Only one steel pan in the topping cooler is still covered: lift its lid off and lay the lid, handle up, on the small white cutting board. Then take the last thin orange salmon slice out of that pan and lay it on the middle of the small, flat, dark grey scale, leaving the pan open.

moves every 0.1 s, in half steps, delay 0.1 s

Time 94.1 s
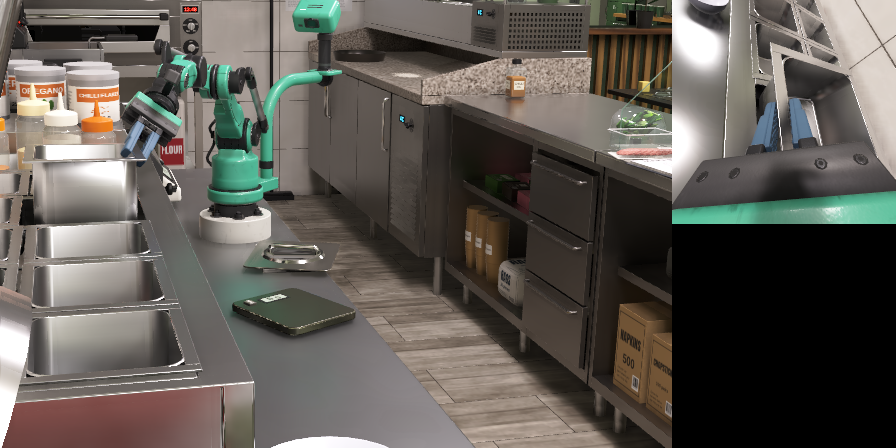C515 R426571608483549414421441483013

R500460506492500501500
R499472504
R499482503496500499500
R500490500
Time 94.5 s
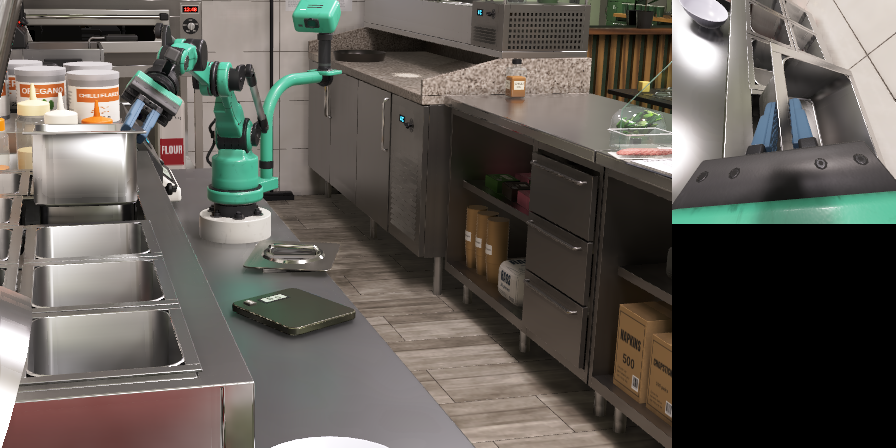C515 R426565609483545412420441485013

hold
R500498500501500502500
hold
hold
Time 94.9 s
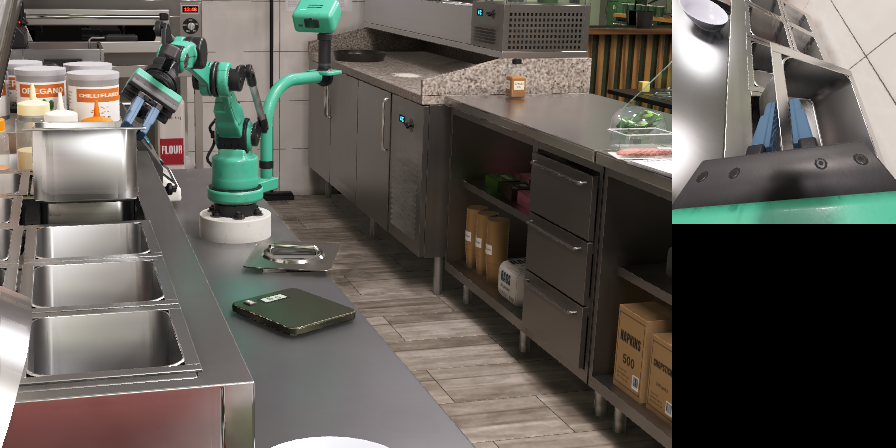C515 R426565609483545413420441485013

R500498506
R502496512501500502500
R502492525503500503500
R504490537506500504500
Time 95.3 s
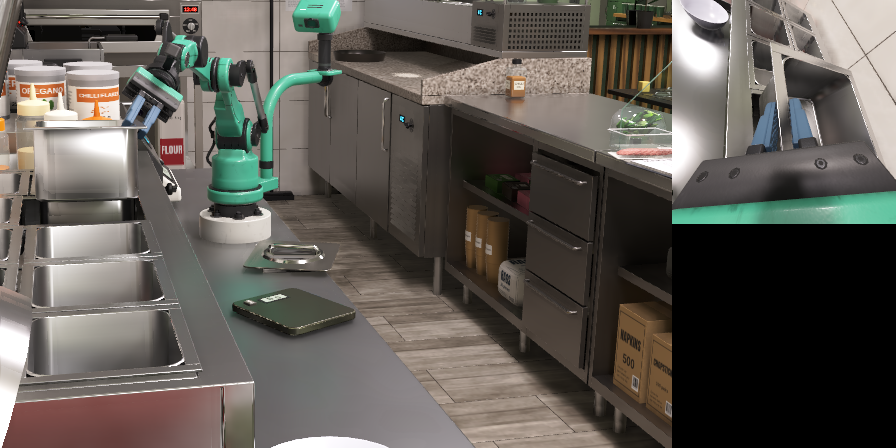C515 R427564612483546413421441484013

R508492550508500504500
R511496560507500502500
R514500567505500503500
R515502571505500503500
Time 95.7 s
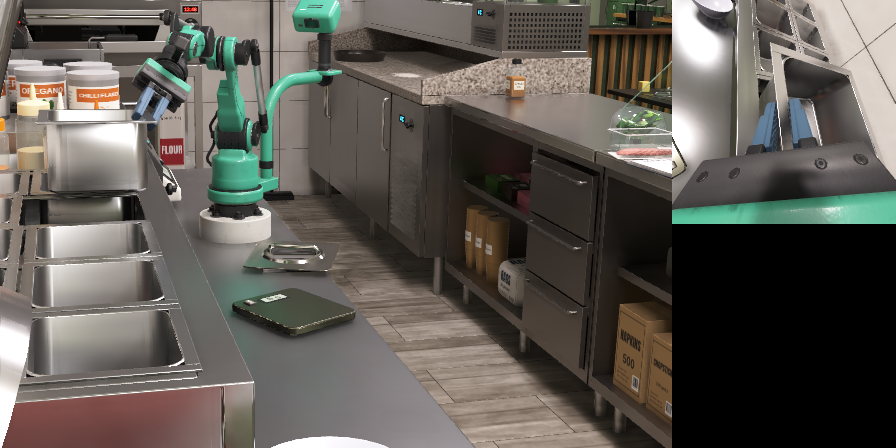C515 R429563624482551416421441481013

R515502573503500503500
R515502573503500503500
R515504571
R513506565503498501500
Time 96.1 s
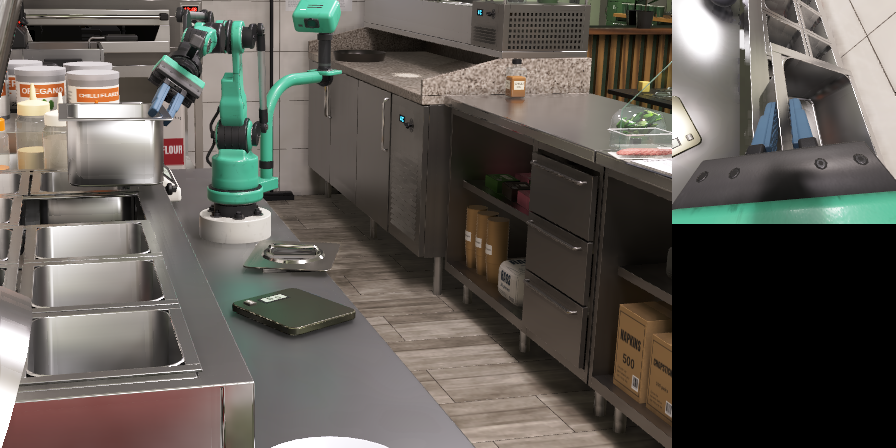C515 R432564639481553417422441480013

R509508554
R507512542500500500500
R505510528
R501506516
